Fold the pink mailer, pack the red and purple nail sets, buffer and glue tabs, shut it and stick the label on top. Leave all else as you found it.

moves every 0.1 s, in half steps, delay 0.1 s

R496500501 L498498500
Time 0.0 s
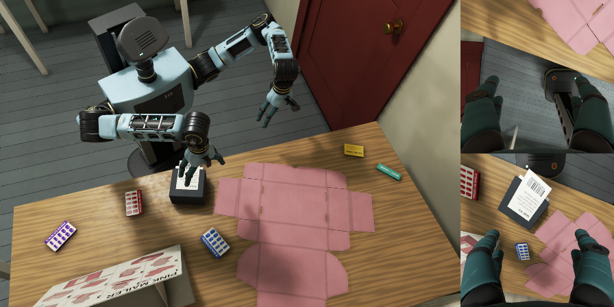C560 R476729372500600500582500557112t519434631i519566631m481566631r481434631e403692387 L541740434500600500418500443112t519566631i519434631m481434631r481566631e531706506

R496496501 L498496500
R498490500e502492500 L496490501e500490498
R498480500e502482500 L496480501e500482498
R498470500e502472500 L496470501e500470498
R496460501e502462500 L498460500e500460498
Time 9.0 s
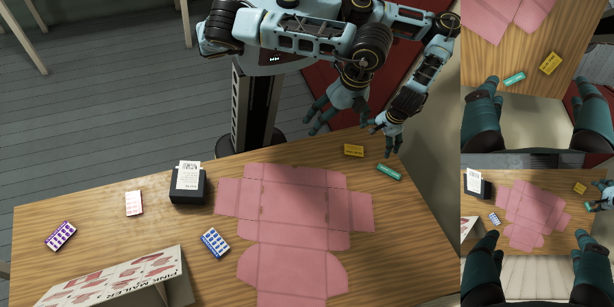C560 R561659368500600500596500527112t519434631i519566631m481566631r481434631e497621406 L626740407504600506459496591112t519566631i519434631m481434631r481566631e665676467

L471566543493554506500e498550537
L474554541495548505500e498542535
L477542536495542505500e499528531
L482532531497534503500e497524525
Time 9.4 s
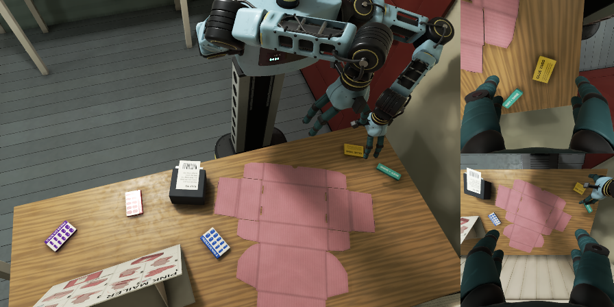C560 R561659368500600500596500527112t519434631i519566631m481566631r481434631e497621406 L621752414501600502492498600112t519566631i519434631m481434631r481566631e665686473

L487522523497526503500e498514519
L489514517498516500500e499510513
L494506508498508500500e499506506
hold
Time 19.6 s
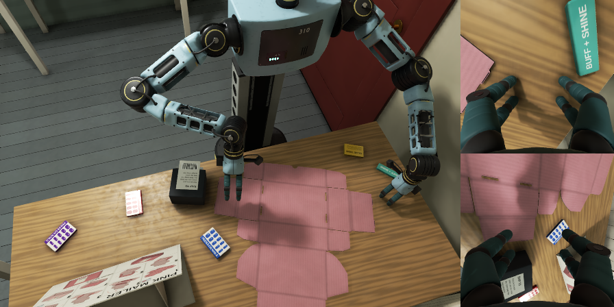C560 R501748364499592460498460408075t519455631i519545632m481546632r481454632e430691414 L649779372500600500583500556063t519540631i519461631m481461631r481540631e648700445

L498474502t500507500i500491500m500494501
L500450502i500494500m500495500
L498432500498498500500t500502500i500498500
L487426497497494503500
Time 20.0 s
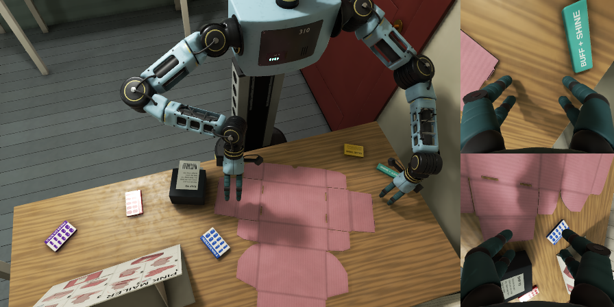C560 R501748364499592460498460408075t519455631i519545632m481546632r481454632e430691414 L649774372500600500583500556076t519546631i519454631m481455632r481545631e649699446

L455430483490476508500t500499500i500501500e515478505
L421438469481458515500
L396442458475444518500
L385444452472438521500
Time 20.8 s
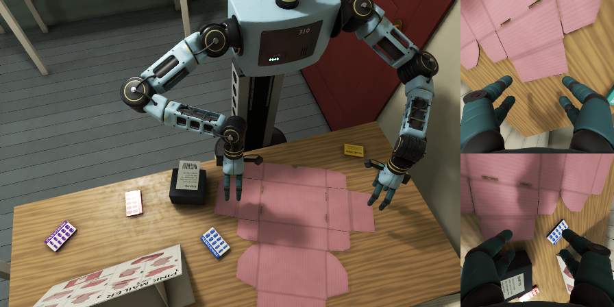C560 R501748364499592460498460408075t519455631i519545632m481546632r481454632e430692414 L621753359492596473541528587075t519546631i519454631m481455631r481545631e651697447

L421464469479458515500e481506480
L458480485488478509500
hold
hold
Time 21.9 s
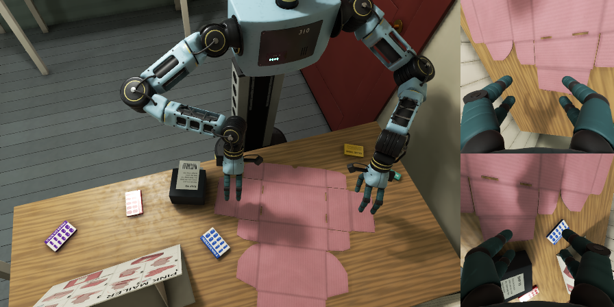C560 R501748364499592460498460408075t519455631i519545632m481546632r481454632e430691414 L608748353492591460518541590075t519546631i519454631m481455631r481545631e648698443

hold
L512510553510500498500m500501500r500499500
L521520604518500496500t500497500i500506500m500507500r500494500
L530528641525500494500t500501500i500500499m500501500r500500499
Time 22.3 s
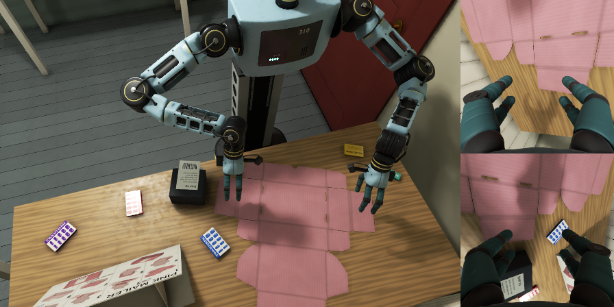C560 R501748364499592460498460408075t519455631i519545632m481546632r481454632e430691414 L609748355492592461518540590075t519546631i519454631m481455631r481545631e649698444

L532530653528500496500t500496500i500506500m500506500r500494500
L533534655530500495500t500500499i500499500m500498500r500502500
L530534653530500495500t500499500
L530534653531500493500t500501500
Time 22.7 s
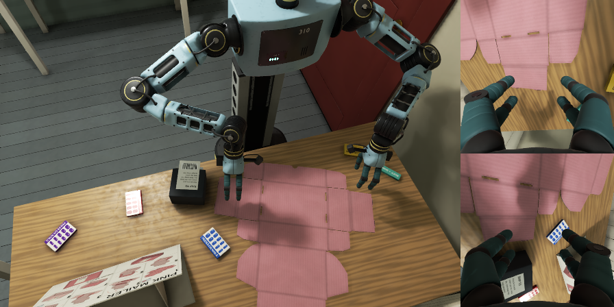C560 R501748364499592460498460408075t519455631i519545632m481546632r481454632e430691414 L614753379495597474519526595069t519543631i519458631m481459631r481541631e658697458

L530532653532500495500m500498500
L531532655532500495500
L529530647530500495500
L519522604
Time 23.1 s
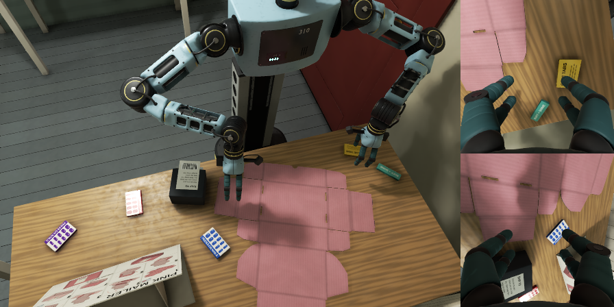C560 R501748364500592460498460408075t519455631i519545632m481546632r481454632e430692414 L619759405499600491519509598071t519544631i519456631m481457631r481544631e663693473

L511512557
L504504520506500499500
hold
hold
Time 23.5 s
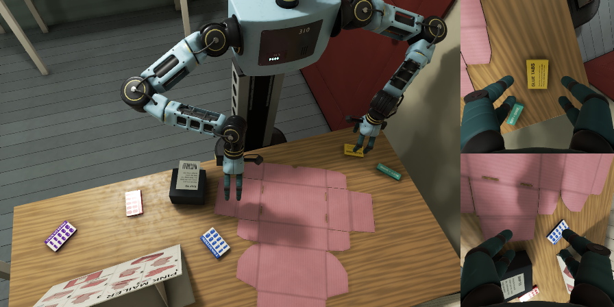C560 R501748364499592460498460408075t519455631i519545632m481546632r481454632e431692414 L622762419500600499519501598071t519544631i519456631m481456631r481544631e665689480

hold
L498528502500496500500e498504490
L498558500500494500500t500495500i500506500m500506500r500495500
L498582500500494500500t500489500i500512500m500512500r500489500
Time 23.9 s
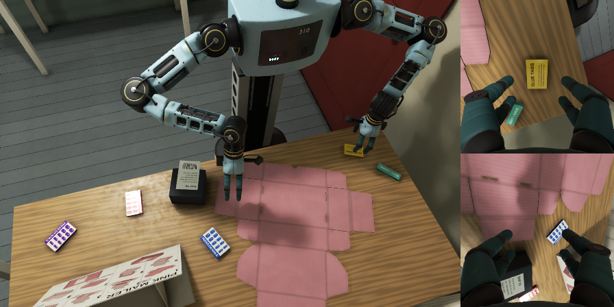C560 R501748364499592460498460408075t519455631i519545632m481546632r481454632e431692414 L622763419500600500519500598071t519544631i519456631m481456631r481544631e665690480

L498586502t500488500r500489500
L498568502t500488500i500512500m500512500r500488500
L498546502t500498500i500503500m500503500r500497500
Lt500494499i500509499m500509499r500491499
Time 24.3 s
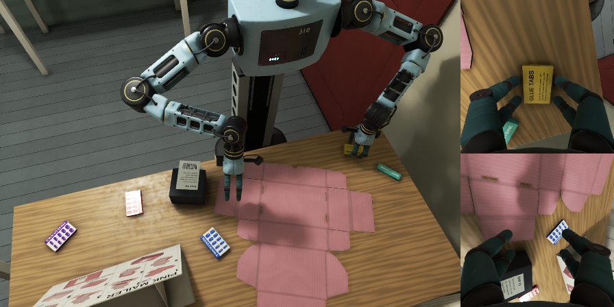C560 R501748364499592460498460408075t519455631i519545632m481546632r481454632e431691414 L622777418500600501516499599049t519532631i519467631m481467631r481534631e663695477

L499510504t500498500i500502500m500502500r500498500
Lt500493499i500508499m500508499r500492499
Lt500490498i500514497m500514497r500487497
Lt500488497i500517496m500517496r500484496
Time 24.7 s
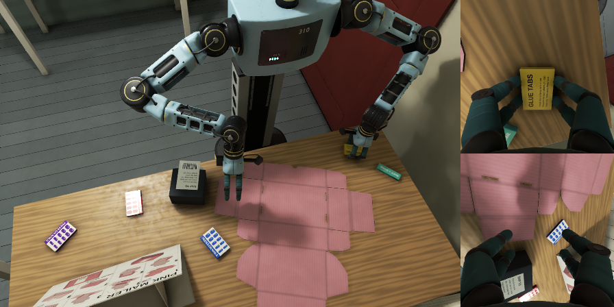C560 R501748364499592460498460408075t519455631i519545632m481546632r481454632e431691414 L622779419500600500516500599046t519531631i519469631m481469631r481531631e663696477

Lt500490498i500518496
Li500517496
L500502502
hold
L500500502
L500486502
L500470502
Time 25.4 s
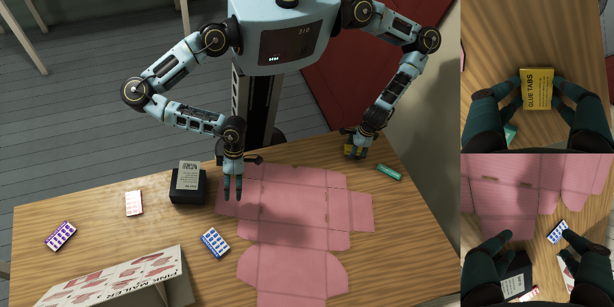C560 R501748364499592460498460408075t519455631i519545632m481546632r481454632e431692414 L622779419500600500516500599044t519529631i519469631m481470631r481530631e663696477

L500456502
L498454502
L498468502
hold
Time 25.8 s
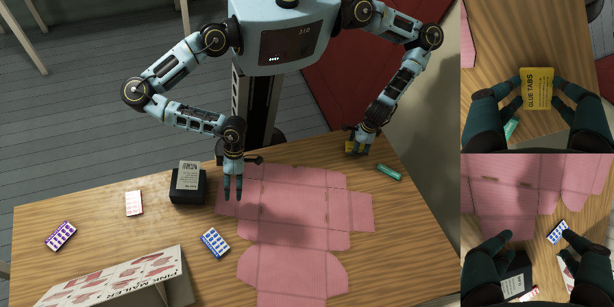C560 R501748364499592460498460408075t519455631i519545632m481546632r481454632e431691414 L622773419500600500516500599044t519529631i519469631m481470631r481530631e664693478

L500494502
hold
hold
hold
L522500460500518500500
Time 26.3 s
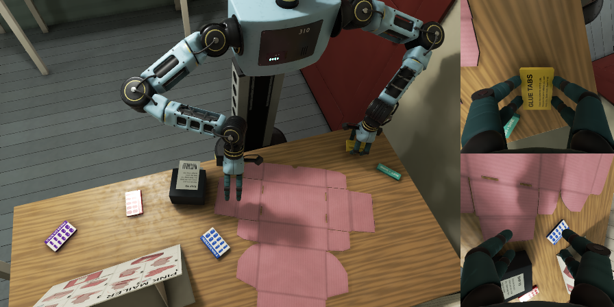C560 R501748364499592460498460408075t519455631i519545632m481546632r481454632e431691414 L622771419500600500516500599044t519529631i519469631m481470631r481530631e664693478

L546500420500538500500
L563500389500552500500
L569498380500556500500
L571498379498558500500
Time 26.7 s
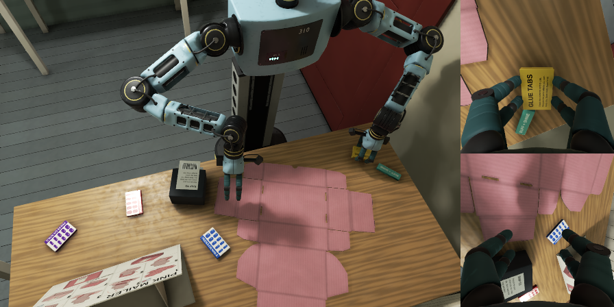C560 R501748364499592460498460408075t519455631i519545632m481546632r481454632e431692414 L628772408500600501533499594044t519529631i519469631m481470631r481530631e663695472

L571496379498558498500
L569496380498558498500
L568498382498556498500
L561506396498550498500e451500411
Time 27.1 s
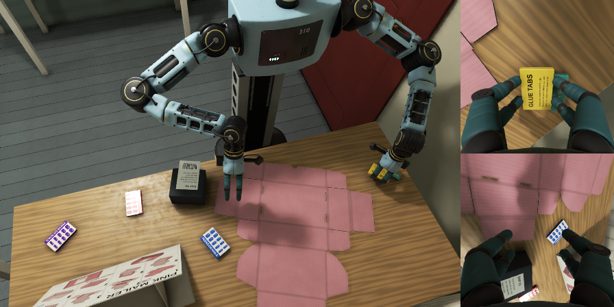C560 R501748364499592460498460408075t519455631i519545632m481546632r481454632e431691414 L640772387499600501563499578044t519529631i519469631m481470631r481530631e657697459

L549516417496540499500
L531532448495526497500
L515546476t500493498i500513497m500512497r500489498
L505540495t500497499i500504499m500504499r500496499
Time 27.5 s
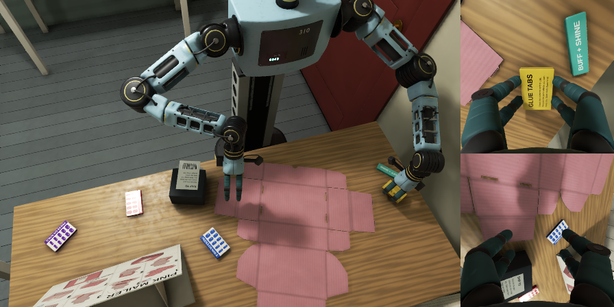C560 R501748364499592460498460408075t519455631i519545632m481546632r481454632e430691414 L649774372499600501580501560044t519529631i519469631m481470631r481530631e649698445

Lt500501500i500499500m500499500r500501500
Lt500503500i500497500m500497500r500503500
Lt500505500i500495500m500495500r500505500
Lt500510500i500490500m500490500r500510500
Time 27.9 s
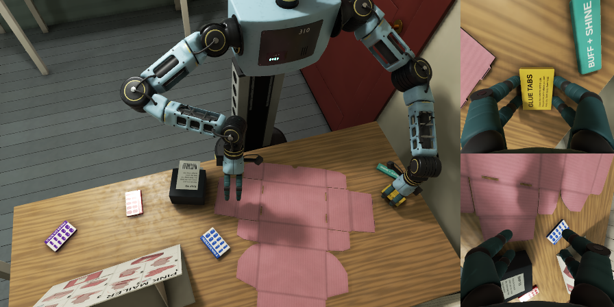C560 R501748364499592460498460408075t519455631i519545632m481546632r481454632e430691414 L650779371500600500581500558048t519531631i519467631m481468631r481532631e647700444

Li500490500m500490500
Lt500505500i500490500m500491500r500506500
Li500493500m500495500r500503500
Li500495500m500501500
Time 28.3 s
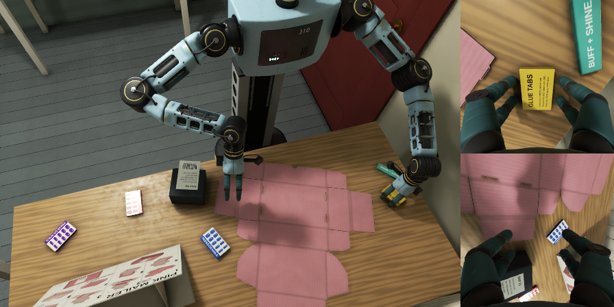C560 R501748364499592460498460408075t519455631i519545632m481546632r481454632e430691414 L650779371500600500581500558065t519540631i519459631m481459631r481540631e647700444

hold
Li500501500
Lt500496500i500506500m500506500r500494500
Lt500491500i500513500m500511500r500487500
Lt500489499i500518499m500516499r500483498
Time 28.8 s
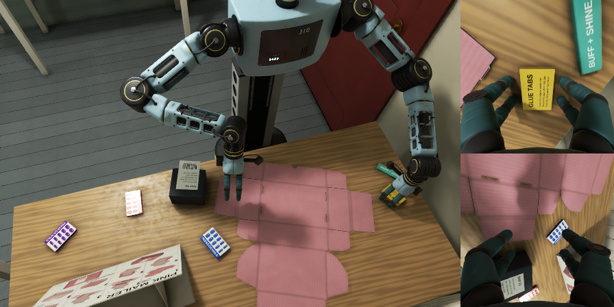C560 R501748364499592460498460408075t519455631i519545632m481546632r481454632e430691414 L650779371500600500581500558068t519540631i519456631m481459631r481541631e647700444

L500500502t500494500i500513499m500511499r500490499
L500496502t500499500i500507499m500505499r500497499
L500476502t500505500i500499500m500499500r500503500
L500450502t500509501i500492501m500492501r500509501
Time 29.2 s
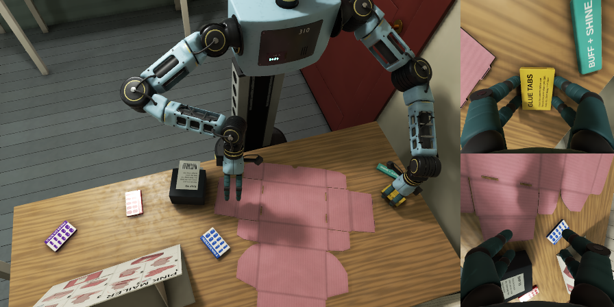C560 R501748364499592460498460408075t519455631i519545632m481546632r481454632e430691414 L650779371500600500581500558048t519532631i519468631m481468631r481531630e648700444

L498432500500498500500t500512501i500487501m500487501r500513501
L489426496498494502500t500510500i500487500m500488500r500512500
L455432481490478508500r500508500
L421436467481460515500
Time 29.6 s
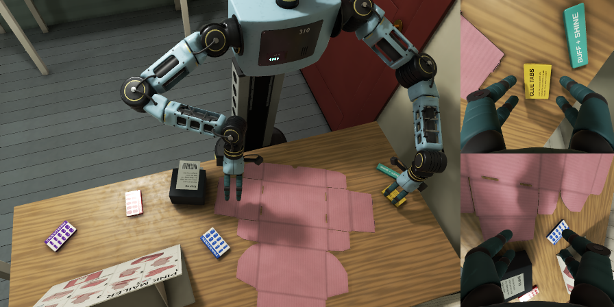C560 R501748364499592460498460408075t519455631i519545632m481546632r481454632e430691414 L649768370500600498580501560071t519544631i519457631m481457631r481543631e651696446

L394442458475448518500e502496502
L385444454471442519500
L382444451470440521500
L382446451470440521500
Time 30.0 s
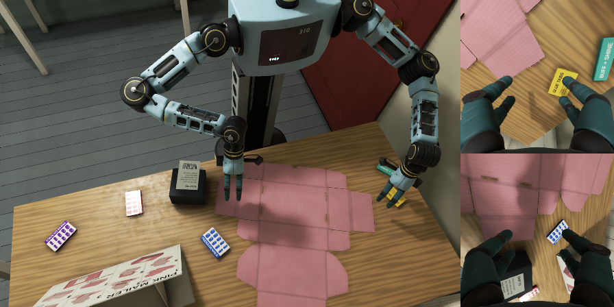C560 R501748364499592460498460408075t519455631i519545632m481546632r481454632e430691414 L634759363494599485561515577075t519546631i519454631m481455631r481545631e651696446

L382444451470442521500
L387448454469444519500
L419462469479460515500
L458480485
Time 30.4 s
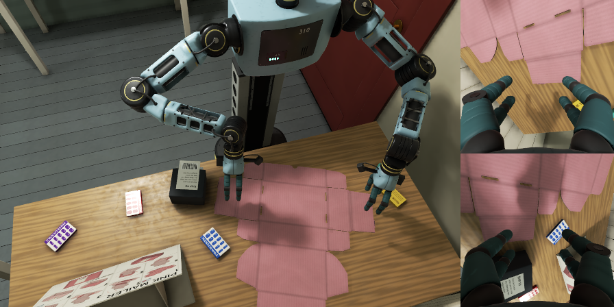C560 R501748364499592460498460408075t519455631i519545632m481546632r481454632e431691414 L614750354492594466529535589075t519546631i519454631m481455631r481545631e648698444

hold
hold
hold
hold
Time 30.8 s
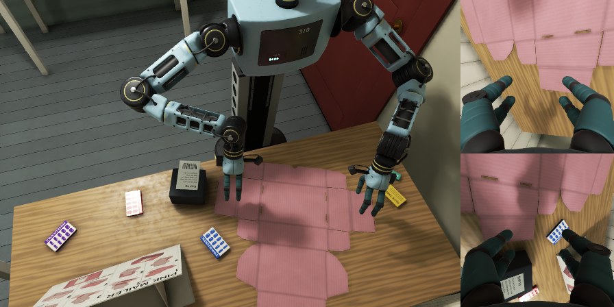C560 R501748364499592460498460408075t519455631i519545632m481546632r481454632e431691414 L609748352492592461519540590075t519546631i519454631m481455631r481545631e647699442

R493524467484506502500 L504522464484496502500
R485548432468510503500 L508546426470492505500
R478566404458514503500 L512566399461490507500e457534475
R477574399456514504500 L512572391459490507500e448534471
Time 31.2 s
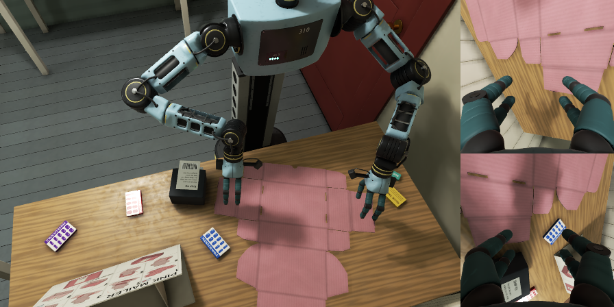C560 R500751359497588453496453412075t519454631i519546631m481546632r481454631e431693414 L609751346491588454517547587075t519546631i519454631m481455631r481545631e645700442

R481582406462510504500 L510580399462490504500
R485586423472506502500 L505584413470492503500
R489574453484504502500 L502574446
R495554479 L501556475
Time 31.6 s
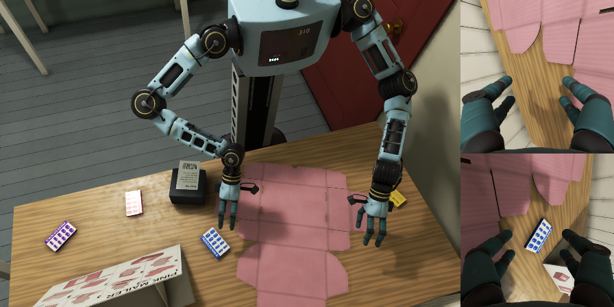C560 R497765342492576436491435424075t519454631i519546631m481546632r481454631e437702413 L611764328491577437510564576075t519546631i519454631m481455631r481545631e634706436

R498538498 L501540496
R501528506 L501530504
R501518506 L501520506
hold
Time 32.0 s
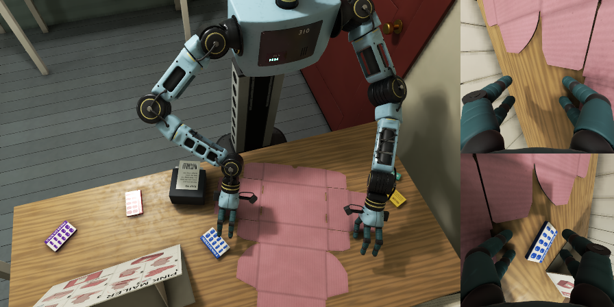C560 R496772339491574434490433426074t519456631i519546631m481546632r481456631e439706413 L611772324492575434509567574074t519545631i519454631m481455631r481544631e628708433

Rt500496500 Lr500504500
Rr500495500 Lt500505501
Rt500494500r500494500 Lr500507500
Rt500493499r500493499 Lt500507500
